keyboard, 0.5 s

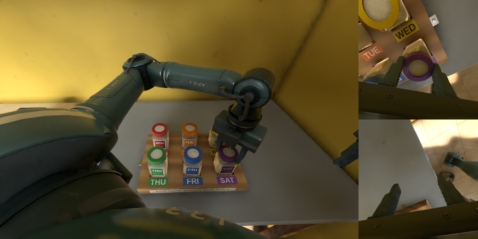R 368 276 129, 0 100 -1, -22 0 -97, 70. L 144 329 230, 1 100 1, 75 -1 -66, 52. Base. Head 40 41. Camera 444, 0 66 75, 100 0 0

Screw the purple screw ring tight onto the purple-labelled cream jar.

L> e30 x10
